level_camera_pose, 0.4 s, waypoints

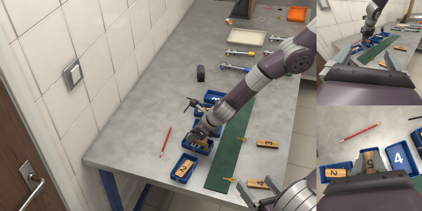R 48 940 877, -49 82 29, 50 -1 86, 29. L 214 848 581, -38 7 92, 90 28 34, 94. Camera 993, -6 66 75, 100 9 0
R512735469451582529550499586029 L553712395462507592590528534094

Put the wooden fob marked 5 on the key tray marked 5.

R512738470451582529550500586018
